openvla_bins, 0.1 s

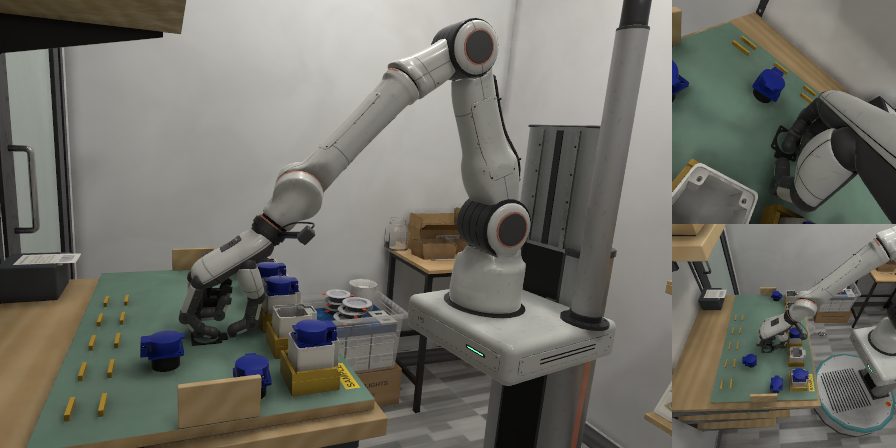R -199 199 818, -5 98 19, -94 1 -33, 3, tips 24 49 154, 26 84 156, 9 62 106, -14 57 94, -30 56 84. Base. Camera 380, 5 -98 -19

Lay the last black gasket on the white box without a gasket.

128 128 128 128 128 128 5 128 128 128 128 127 128 128 128 128 128 128 128 128 128 128 128 128 128
